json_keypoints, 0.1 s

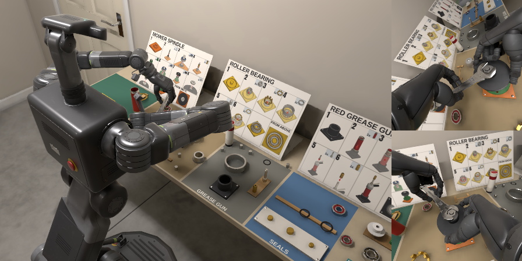R 368 76 115, 34 59 -73, 87 -50 0, 59, tips 15 -2 125, 14 97 126, 7 45 63, -10 43 56, -22 42 51. L 453 131 146, 1 0 -100, -49 87 -1, 14, tips 15 -31 124, 23 -61 125, 6 -61 125, -10 -43 56, -22 -42 51. Base. Camera -384 -811 1054, 56 51 -65, 67 -74 0
{"right": {"points": [328.0, 4.8, 203.3, 334.3, 95.2, 115.3, 402.5, 56.2, 115.2], "thumb": [15.2, -2.3, 124.7], "index": [14.4, 97.4, 125.6], "middle": [6.5, 45.1, 62.9], "ring": [-9.8, 43.0, 55.5], "little": [-22.0, 41.6, 50.5]}, "left": {"points": [452.4, 130.9, 266.5, 444.6, 145.5, 146.4, 461.4, 115.5, 146.6], "thumb": [15.1, -31.5, 124.3], "index": [23.2, -61.0, 125.0], "middle": [6.1, -60.9, 125.2], "ring": [-9.9, -43.0, 55.5], "little": [-21.8, -41.8, 50.9]}, "base": [0.0, 0.0, 0.000]}

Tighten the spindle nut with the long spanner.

{"right": {"points": [327.8, 5.2, 203.0, 340.8, 91.7, 115.0, 395.6, 60.4, 114.9], "thumb": [15.5, 22.6, 125.7], "index": [15.8, 74.3, 127.6], "middle": [6.6, 44.4, 62.6], "ring": [-10.0, 42.8, 55.7], "little": [-21.5, 41.6, 50.9]}, "left": {"points": [455.3, 125.7, 266.3, 451.4, 134.1, 146.2, 460.1, 116.1, 146.3], "thumb": [16.8, -53.8, 116.2], "index": [21.7, -50.6, 121.4], "middle": [5.5, -49.8, 120.3], "ring": [-10.0, -43.2, 55.2], "little": [-21.4, -41.7, 51.2]}, "base": [-0.2, -0.1, 0.000]}
